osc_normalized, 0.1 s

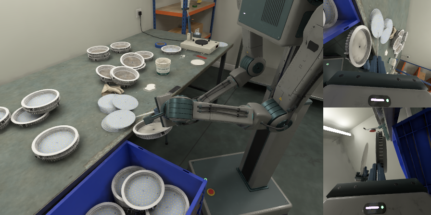R 442 -58 814, 83 53 19, -3 37 -93, 3. L 510 39 935, 21 -78 -59, 16 -57 81, 1. Camera 607 657 1412, -15 -79 -59, -98 19 -1

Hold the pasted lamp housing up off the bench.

[0.000, 0.000, 0.000, 0.000, 0.000, 0.000, 1.00, -0.001, 0.012, -0.074, -0.024, 0.000, 0.004, 1.00]
